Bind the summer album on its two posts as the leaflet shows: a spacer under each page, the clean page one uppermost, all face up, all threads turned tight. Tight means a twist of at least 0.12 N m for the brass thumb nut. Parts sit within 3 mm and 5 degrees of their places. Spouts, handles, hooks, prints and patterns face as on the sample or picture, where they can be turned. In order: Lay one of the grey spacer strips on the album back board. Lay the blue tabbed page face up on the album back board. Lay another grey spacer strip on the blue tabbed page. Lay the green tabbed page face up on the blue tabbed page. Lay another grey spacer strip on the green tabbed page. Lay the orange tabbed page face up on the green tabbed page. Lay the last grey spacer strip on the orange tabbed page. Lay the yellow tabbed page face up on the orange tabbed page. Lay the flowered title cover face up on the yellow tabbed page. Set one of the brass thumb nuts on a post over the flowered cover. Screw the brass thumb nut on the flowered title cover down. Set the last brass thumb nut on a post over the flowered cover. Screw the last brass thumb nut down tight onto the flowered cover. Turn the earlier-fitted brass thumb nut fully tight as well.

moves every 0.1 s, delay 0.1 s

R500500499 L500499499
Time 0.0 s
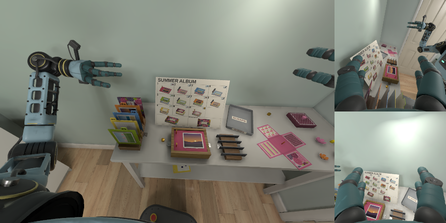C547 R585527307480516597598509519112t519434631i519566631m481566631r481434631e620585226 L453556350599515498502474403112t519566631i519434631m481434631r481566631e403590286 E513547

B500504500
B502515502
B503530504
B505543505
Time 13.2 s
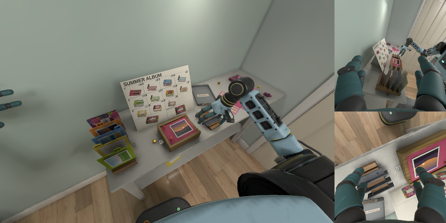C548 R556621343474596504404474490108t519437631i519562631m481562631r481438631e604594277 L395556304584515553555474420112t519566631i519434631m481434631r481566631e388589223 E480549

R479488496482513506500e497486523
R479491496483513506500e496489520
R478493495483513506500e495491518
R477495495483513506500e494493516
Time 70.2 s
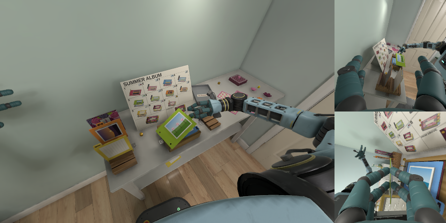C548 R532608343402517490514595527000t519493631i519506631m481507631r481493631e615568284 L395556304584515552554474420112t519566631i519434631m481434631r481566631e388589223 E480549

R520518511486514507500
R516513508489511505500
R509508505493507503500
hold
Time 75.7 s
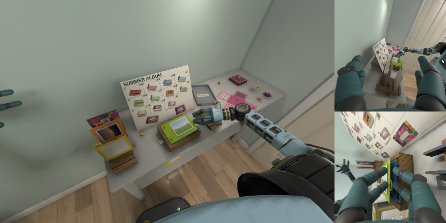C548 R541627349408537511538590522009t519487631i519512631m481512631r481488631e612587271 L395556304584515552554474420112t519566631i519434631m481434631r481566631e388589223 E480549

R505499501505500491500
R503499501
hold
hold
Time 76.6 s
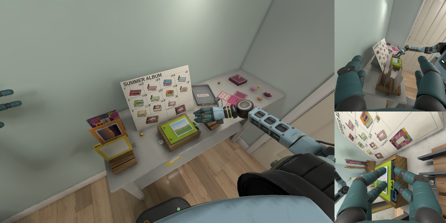C548 R544625350413545518548582530029t519477632i519522632m481522631r481478631e615582268 L395556304584515552554474420112t519566631i519434631m481434631r481566631e388589223 E480549

R512486501516506492500t500463499i500539499m500539499r500461499
R514488501517506492500t500468495i500535495m500535495r500466495
R515490501517506492500m500523495
R517492501517506492500r500488496
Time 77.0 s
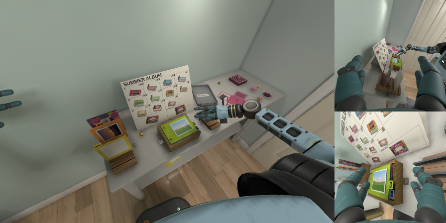C548 R548621351418549531558572539108t519437631i519561632m481561631r481439631e617580263 L395556304584515552554474420112t519566631i519434631m481434631r481566631e388589224 E480549

R518493501516506492500t500497499
R519494501516506492500e500502477
R518494502516506492500e500501478
R517496502517506492500
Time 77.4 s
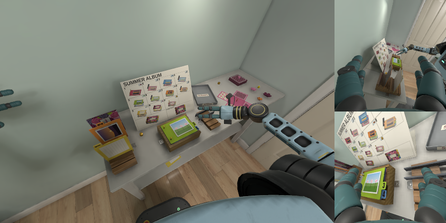C548 R554619352426549546567557547112t519428628i519572628m481572627r481428627e618581254 L395556304584515552554474420112t519566631i519434631m481434631r481566631e388589224 E480549

R515499502517506492500
R514504503517506492500
R511508504516507492500
R509512504516507491500
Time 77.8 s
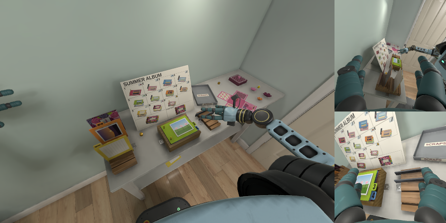C548 R561618354436545562577537552112t519428628i519572628m481572627r481427627e616584246 L395556304584515552554474420112t519566631i519434631m481434631r481566631e388589224 E480549

R507514505516507491500
R506516505516506492500
R507517506516506492500
R507517506516506492500
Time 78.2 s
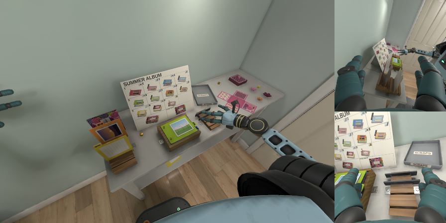C548 R563623356445539574583521552112t519428628i519572628m481572627r481427627e613587242 L395556304584515552554474420112t519566631i519434631m481434631r481566631e388589224 E480549

R506516505515506492500
R505514504513505493500
R503509502509503496500
hold
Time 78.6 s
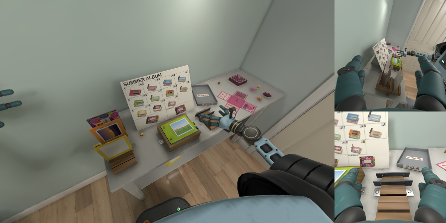C548 R565629358454529584588502548112t519428628i519572628m481572627r481427627e603599238 L395556304584515552554474420112t519566631i519434631m481434631r481566631e388589224 E480549

hold
R501500499
hold
hold
R498505504
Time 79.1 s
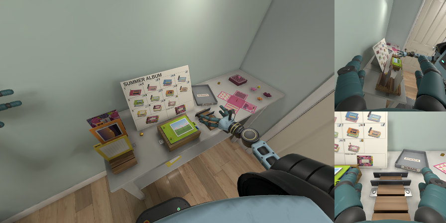C548 R566629358454527585588500547112t519428628i519572628m481572627r481427627e602600237 L395556304584515552554474420112t519566631i519434631m481434631r481566631e388589224 E480549

R496510509
R494513512
R494513512
R494511511
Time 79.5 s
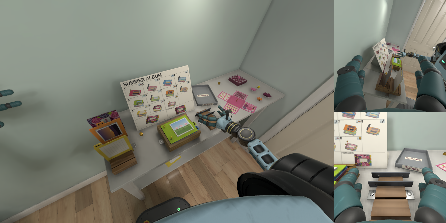C548 R564633362454527585588500547112t519428628i519572628m481572627r481427627e600602240 L395556304584515552554474420112t519566631i519434631m481434631r481566631e388589224 E480549

R495508510
R497504507
hold
hold
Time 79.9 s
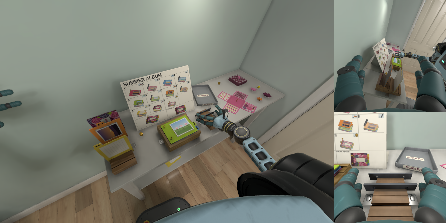C548 R562635365454527585588500547112t519428628i519572628m481572627r481427627e598605244 L395556304584515552554474420112t519566631i519434631m481434631r481566631e388589224 E480549

Rt500505503i500495503m500495503r500506503
Ri500490504m500490504r500510504
Rt500506503i500493503r500507503
Rt500506502m500497502r500503502
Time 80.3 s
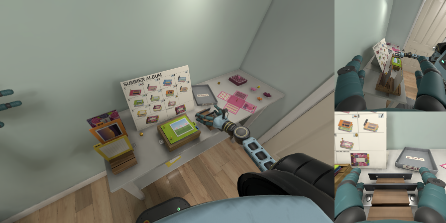C548 R562635365454527585588500547112t519433630i519565631m481566630r481433630e598604244 L395556304584515552554474420112t519566631i519434631m481434631r481566631e388589224 E480549

Rt500502501i500496501m500495502r500505502
Rt500504502i500491503m500489504r500512504
Rt500504501i500490503m500488503r500513503
Rr500512503
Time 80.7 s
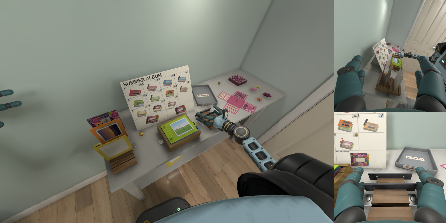C548 R562635365454527585588500547104t519438633i519558633m481565631r481435631e598604244 L395556304584515552554474420112t519566631i519434631m481434631r481566631e388589224 E480549

Rm500489503
hold
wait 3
Re494504498
Re487509496
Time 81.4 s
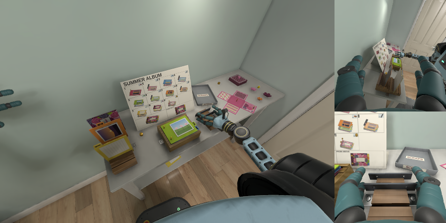C548 R562635365454527585588500547099t519440633i519555634m481565631r481435630e598605244 L395556304584515552554474420112t519566631i519434631m481434631r481566631e388589224 E480549

R500493499e490507496
R500485499e501499498
R498476498499498497500e516488502
R494471497498495493500e524481505
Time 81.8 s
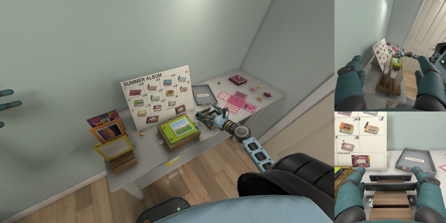C548 R562631365454528585588500548099t519440633i519554634m481565631r481435630e598605243 L395556304584515552554474420112t519566631i519434631m481434631r481566631e388589224 E480549

R489471495496492488500e525480509
R485472494496489485500
R483474493495487483500
R482475493495487483500
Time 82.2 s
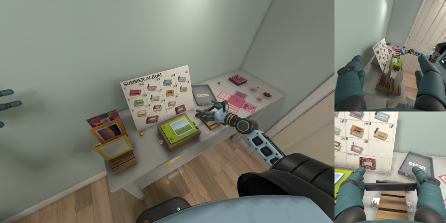C548 R558623363451538579582490556099t519440633i519554634m481565631r481435630e604600245 L395556304584515552554474420112t519566631i519434631m481434631r481566631e388589224 E480549

R482476492495487482500
R481479491495487482500
R479483489495486482500
R477488487495486483500
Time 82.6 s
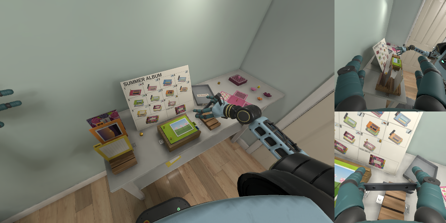C548 R551615360449555566567477570099t519440633i519554634m481565631r481435630e611592255 L395556304584515552554474420112t519566631i519434631m481434631r481566631e388589224 E480549

R475492486495486483500
R474496484495487482500
R473498484494487482500
R473499483494487482500
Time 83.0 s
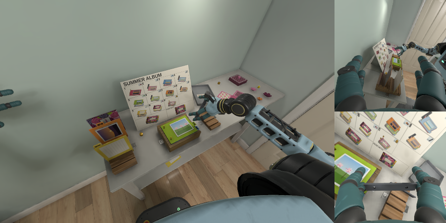C548 R543613356452568556551470580099t519440633i519554634m481565631r481435630e614587262 L395556304584515553554474420112t519566631i519434631m481434631r481566631e388589224 E480549

R473499483494486483500e504464544
R474500482495487483500e498468543
R475500482495487483500
R475500482495487483500
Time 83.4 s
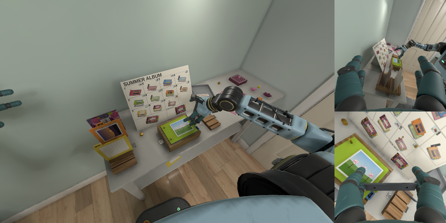C548 R532614349462582543529466590099t519440633i519554634m481565631r481435630e615575280 L395556304584515553555474420112t519566631i519434631m481434631r481566631e388589223 E480549

R475500483494487483500
R473500483494486483500
R472500482494486482500e460523535
R472500482495486482500e458517535
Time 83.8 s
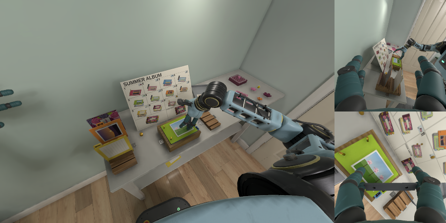C548 R523615343474591532507469595099t519440633i519554634m481565631r481435630e604583291 L395556304584515553555474420112t519566631i519434631m481434631r481566631e388589223 E480549

R473500482495487482500
R474502482495487483500
R475503482494487483500e454506528
R475506483494487482500e457500527
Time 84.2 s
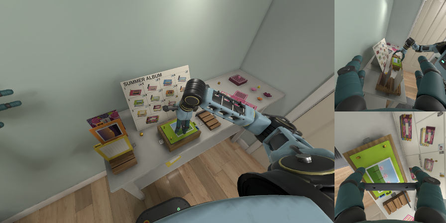C548 R516615338488596524488475596099t519440633i519554634m481565631r481435630e593586300 L395556304584515553555474420112t519566631i519434631m481434631r481566631e388589223 E480549

R476507484495487482500e458494526
R476510484495487482500e459491524
R476511483495487483500e459489521
R477512484495487483500e458488518
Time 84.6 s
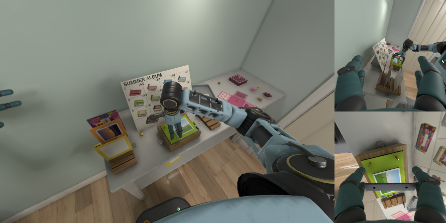C548 R506619331509598516467487593099t519440633i519554634m481565631r481435630e575584311 L395556304584515553554474420112t519566631i519434631m481434631r481566631e388589223 E480549

R480510485495488485500e462487515
R484508488496490487500e468486512
R489505492497493492500e478489508
Re489494504
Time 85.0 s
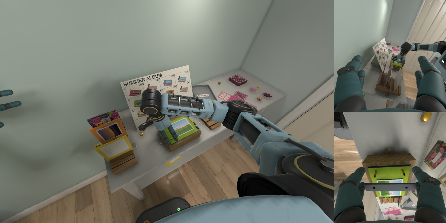C548 R500622327524596513454499589099t519440633i519554634m481565631r481435630e563580315 L395556304584515553554474420112t519566631i519434631m481434631r481566631e388589223 E480549

R499501498
hold
hold
hold
R499503498499501502500
